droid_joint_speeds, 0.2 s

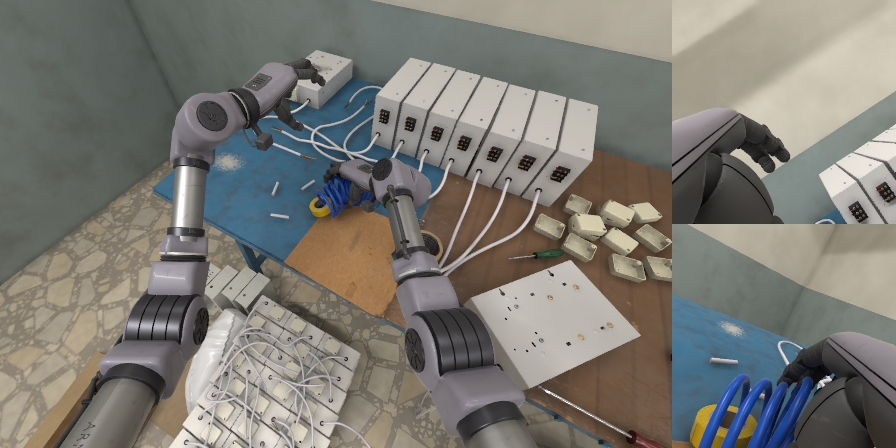R joints 61 -16 36 37 -53 -40, 751 55 67, 14 42 -90, 69 60 39, 69, tips 15 4 124, 24 88 125, 5 88 126, -14 81 122, -35 80 109. L joints 56 8 63 -126 51 142, 772 120 303, 58 -41 -71, -62 34 -71, 81, tips 15 1 124, 25 -94 126, 5 -94 125, -11 -40 66, -27 -38 59. Torso joints 479. Base. Head 6 54. Camera 232 7 646, 58 6 -81, 10 -99 0

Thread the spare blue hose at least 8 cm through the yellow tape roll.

[-0.10, -0.04, 0.05, -0.04, 0.05, -0.02, 0.43, 0.000, 0.000, 0.000, 0.000, 0.000, 0.000, 0.000, 0.000, 0.000, 0.000, 0.000, 0.000, 0.000, 0.000, 0.000, -0.01, 0.00, 0.01, 0.00, 0.00, 0.01, 0.16, 0.000, 0.000, 0.000, 0.000, 0.000, 0.000, 0.000, 0.000, 0.000, 0.000, 0.000, 0.000, 0.000, 0.000, 0.000, 0.000, 0.000, 0.000, 0.00, 0.00, 0.00]
